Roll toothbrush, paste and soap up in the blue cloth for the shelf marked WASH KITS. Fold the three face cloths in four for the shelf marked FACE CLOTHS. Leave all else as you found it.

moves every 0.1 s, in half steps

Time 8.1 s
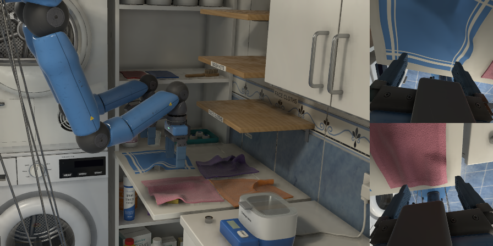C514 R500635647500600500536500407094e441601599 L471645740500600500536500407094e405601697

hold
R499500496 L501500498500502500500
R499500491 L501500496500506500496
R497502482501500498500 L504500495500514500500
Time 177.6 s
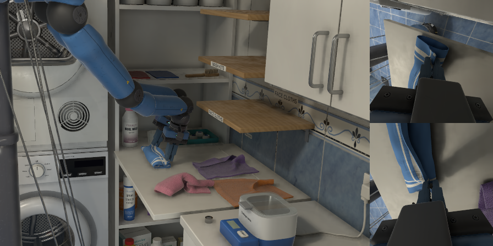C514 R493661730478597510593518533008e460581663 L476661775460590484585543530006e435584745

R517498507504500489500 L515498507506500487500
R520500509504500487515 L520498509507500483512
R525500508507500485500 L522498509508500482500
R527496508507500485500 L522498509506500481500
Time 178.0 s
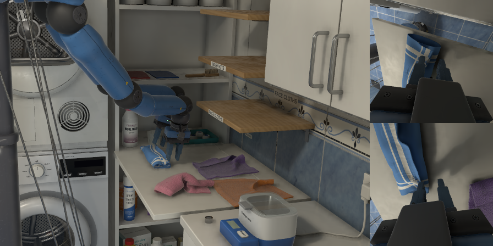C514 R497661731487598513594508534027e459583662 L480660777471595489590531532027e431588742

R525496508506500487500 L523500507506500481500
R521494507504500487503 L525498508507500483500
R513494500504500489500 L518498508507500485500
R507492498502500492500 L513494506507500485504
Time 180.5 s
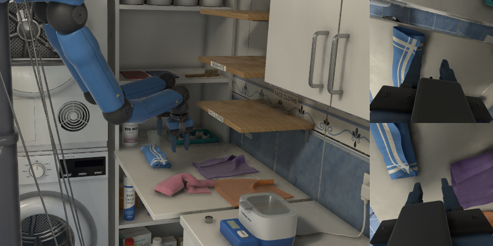C514 R504649723504598519595491530041e452593650 L487649778500600500594500534046e420596736

R511488457499522502500 L494500479500500500508
R514488450499526504500 L493500475
R516488449497530503500 L493498475500500500507
R515490446497530503500 L495498475
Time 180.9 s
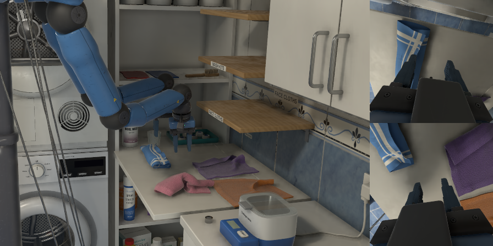C514 R506646714505598518599493514041e450596644 L486649774500600500594500534060e417598733

R517492447499528504503 L495502475500500500506
R517494447498528506500 L495500475
R515494446496530505500 L493500475500500500507
R515496446497530503500 L493500475
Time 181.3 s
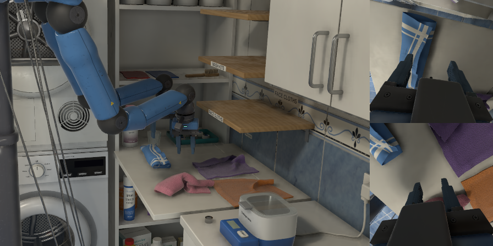C514 R510645702505599515600496492041e449599638 L485649769500600500594500534073e415600730

R514496448497530503500 L493500475500500500506
R515498446497530503500 L493500475
R517500447497528501500 L493502475500500500503
R517502447498528499500 L495500475
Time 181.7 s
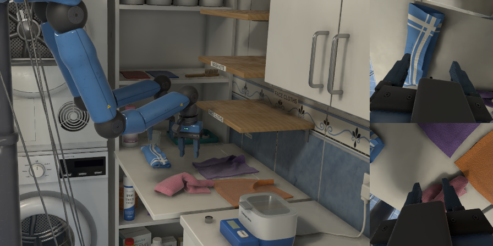C514 R513644689506599512594498467044e448600633 L483649762500600500594500534083e412601727

R515502446497530501500 L493502475
R515500446499530502500 L493504477
R515502446500530500500 L495506477500500500505
R516504444498530499500 L495508477
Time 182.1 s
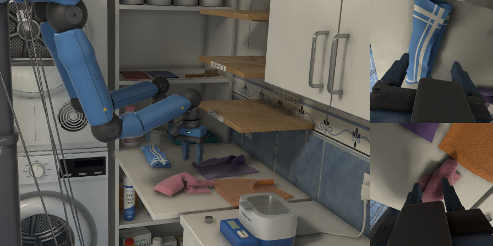C514 R516644678508599510586498448044e446602628 L482650758500600500594500534088e409602725

R517504445497530501500 L493508477500500500503
R515504446497530501500 L493510477
R515506446497528501500 L493512477
R514506448497526501500 L495512477
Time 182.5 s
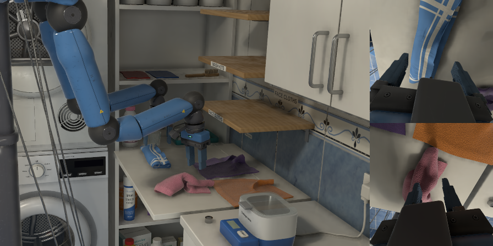C514 R520645665509599506570498428044e445603625 L480652752500600500594500534091e406604722

R513506454498526499500 L496510480498500499503
R509506465498520499500 L496508486
R507504479500512500500 L497504491
R503500490
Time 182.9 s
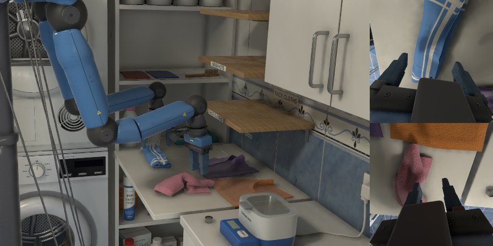C514 R522647657510599504559498419044e444603622 L479654749500600500594500534094e404604721

hold
R500500500 L500500500
hold
hold
L500504500
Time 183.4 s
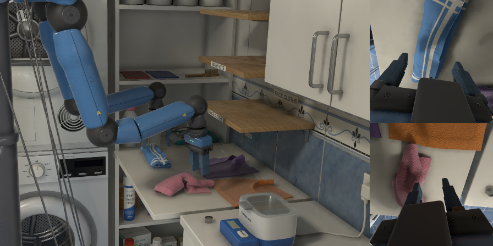C514 R522647656510599504558498419044e444603622 L479654748500600500594500534094e404604721

L500508500502502501500
L498510499
L498512499500502500500
L499512502
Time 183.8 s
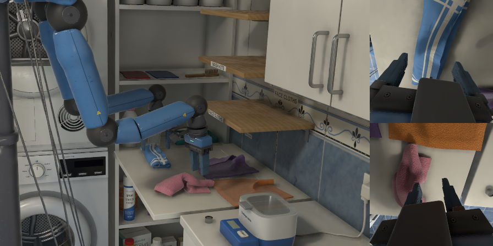C514 R522647656510599504558498419044e444603622 L479656748500600500595500532094e404604721

L499510502500502500500
L500510500
L500512500
L500512500
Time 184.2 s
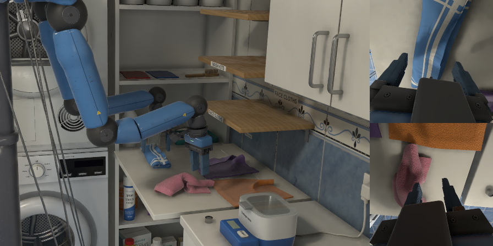C514 R522647656510599504558498419044e444603622 L479659748500600500595500532094e404604721

L500510500
L498510499500502500500
L500510500
L500510500
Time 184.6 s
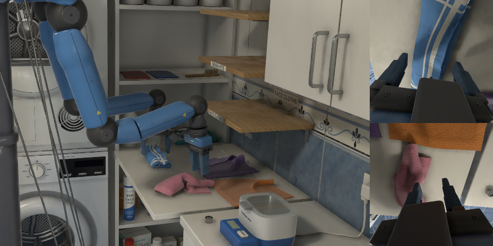C514 R522647656510599504558498419044e444603622 L479661748500600500595500531094e404604721

L500510500
L500512500
L500512500
L500510500
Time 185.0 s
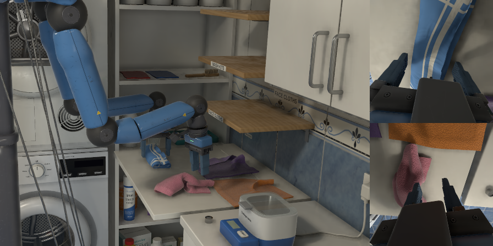C514 R522647656510599504558498419044e444603622 L479664748500600500595500531094e404604721

L500510500
L500510500
L500510500
L500510500
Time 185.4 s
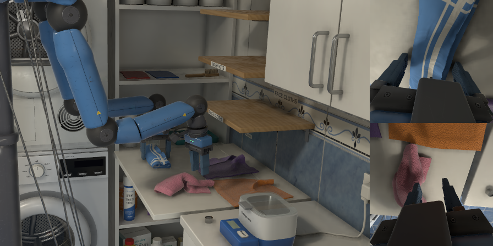C514 R522647656510599504558498419044e444603622 L479666748500600500595500531094e404604721

L500510500
L500506500
hold
hold
L498500499500500500497
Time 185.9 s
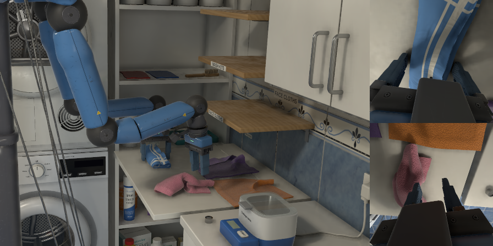C514 R522647656510599504558498419044e444603622 L479668748500600500595500531094e404604721

hold
L496500499
hold
L496500499500500500497
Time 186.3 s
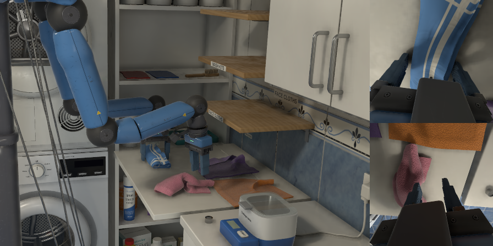C514 R522647656510599504558498419044e444603622 L478668748500600500595500531090e403604720

L496500499500500500497
hold
L496500499500500500497
hold
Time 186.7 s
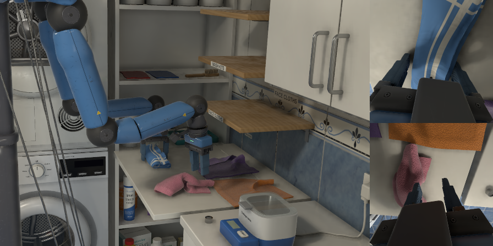C514 R522647656510599504558498419044e444603622 L478668748500600500595500531085e403605720

L496500499500500500497
hold
L499498497500500500497
L499498497
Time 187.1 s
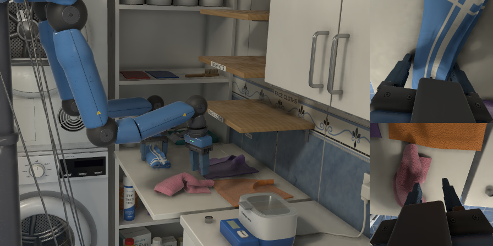C514 R522647656510599504558498419044e444603622 L477668748500600500595500531079e402605720

L498500499500500500497
hold
L500500500500500500497
hold
